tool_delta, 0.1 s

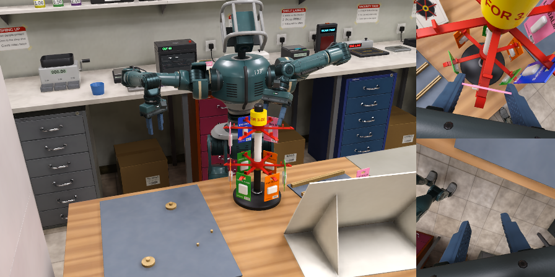R -241 659 1523, 1 100 1, -65 1 -76, 46. L 229 608 1456, -29 85 -44, -82 1 57, 62. Base. Camera 907, -1 42 91, 100 3 0

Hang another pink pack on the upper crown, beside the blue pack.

R500500500 L500512502507500488498
